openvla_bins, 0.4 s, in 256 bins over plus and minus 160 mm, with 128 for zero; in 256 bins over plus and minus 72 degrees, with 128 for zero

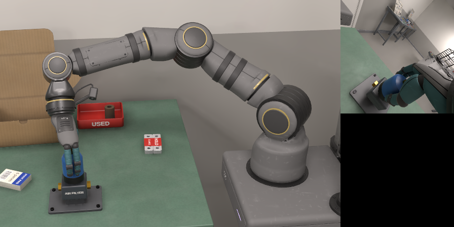R -216 114 1258, -1 87 49, 21 48 -85, 37, tips 13 14 105, 21 64 105, 5 64 105. Base. Camera 808, 1 -88 -48

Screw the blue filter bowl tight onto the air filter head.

128 128 128 128 194 165 71 128 128 128 128 128 128 128 128 128 128 128 128
